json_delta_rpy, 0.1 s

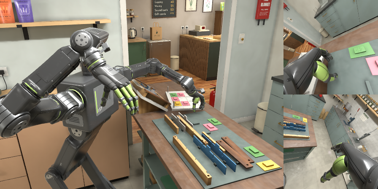R 361 -298 396, 0 0 -100, 100 0 0, 96, tips 15 -12 123, 21 106 124, 4 106 125, -13 107 122, -28 104 102. L 482 491 62, 0 0 -100, -46 -89 0, 52, tips 15 -13 125, 24 -80 125, 6 -80 125, -10 -40 66, -21 -39 59. Base. Camera 700 -861 687, -39 85 -36, 91 41 -3

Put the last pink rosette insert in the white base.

{"left": {"position": {"x": 14.6, "y": -18.0, "z": 0.0}, "rotation": {"roll": -0.1, "pitch": 0.0, "yaw": -3.3}}}
